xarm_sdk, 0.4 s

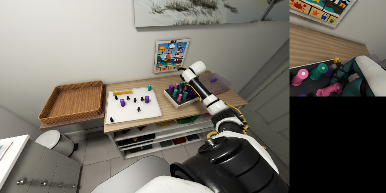R 450 -633 130, -1 -1 -100, 61 -79 0, 14, tips 14 30 125, 24 59 125, 7 60 126, -10 43 56, -22 42 51. Base. Head -29 46. Camera 67 -45 640, 60 -33 -73, -48 -88 0
arm.set_servo_cartesian([450.2, -633.4, 130.1, 179.9, 0.7, 37.5])
arm.set_gripper_position(125)
arm.move_thumb(14.0, 30.3, 124.5)
arm.move_index(24.0, 58.5, 125.5)
arm.move_middle(6.6, 60.3, 125.8)
arm.move_ring(-10.1, 43.0, 55.8)
arm.move_little(-21.8, 41.7, 50.7)
base.move(0.0, 0.0, 0.0)
head.move(-28.6, 45.8)

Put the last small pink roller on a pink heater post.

arm.set_servo_cartesian([450.8, -633.0, 102.2, 179.9, 0.7, 37.5])
arm.set_gripper_position(0)
arm.move_thumb(13.4, 41.0, 121.5)
arm.move_index(23.1, 54.7, 124.3)
arm.move_middle(6.2, 53.3, 122.8)
arm.move_ring(-10.2, 43.3, 55.6)
arm.move_little(-21.0, 40.9, 51.3)
